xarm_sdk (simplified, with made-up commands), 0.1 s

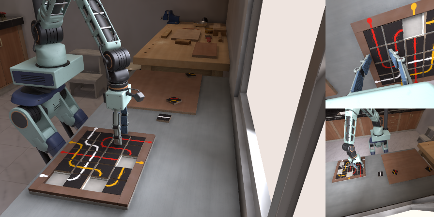R 460 -301 44, 0 0 -100, 1 -100 0, 64. Base. Camera 761 -1087 573, -17 88 -45, 98 19 2
arm.set_servo_cartesian([460.3, -301.3, 44.2, -179.8, 0.1, 0.3])
arm.set_gripper_position(396)
base.move(0.0, 0.0, 0.0)

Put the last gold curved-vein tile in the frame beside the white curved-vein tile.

arm.set_servo_cartesian([460.3, -301.2, 48.2, -179.7, 0.1, 0.4])
base.move(-0.1, -0.1, 0.0)
